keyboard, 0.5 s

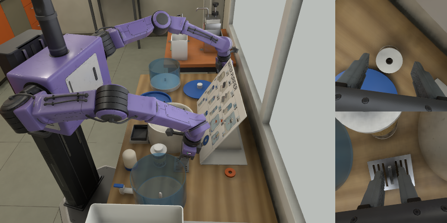R 21 827 681, -26 96 2, 9 0 100, 28. L 282 778 1226, 14 99 7, 44 0 -90, 78. Base. Camera 850, -3 63 77, 100 5 0

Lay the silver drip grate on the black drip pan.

R> x28
